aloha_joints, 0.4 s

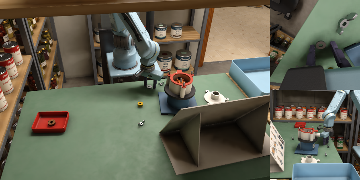R joints 32 28 52 126 -47 48 -111, 443 58 15, 0 -1 -100, 62 79 -1, 38. Torso joints 423. Base. Camera 1390 -173 721, -78 14 -61, 17 98 1
[0.559, 0.490, 0.901, 2.197, -0.823, 0.844, -1.942, 0.53, 0.423, 0.000, 0.000, 0.000]

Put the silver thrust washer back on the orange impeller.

[0.541, 0.500, 0.892, 2.190, -0.831, 0.843, -1.929, 0.00, 0.423, 0.000, 0.000, 0.000]
